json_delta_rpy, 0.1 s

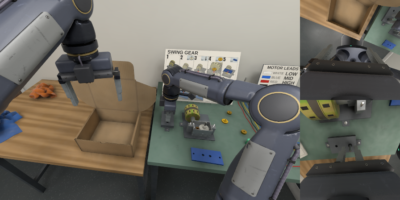R 482 -181 57, 0 0 -100, -96 29 0, 26. L 369 78 300, 0 0 -100, 0 -100 0, 110. Base. Camera 56 -16 535, 76 -14 -64, -18 -98 0

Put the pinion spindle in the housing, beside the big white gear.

{"right": {"position": {"x": -0.1, "y": 0.0, "z": -0.3}, "grip": 0.00}}
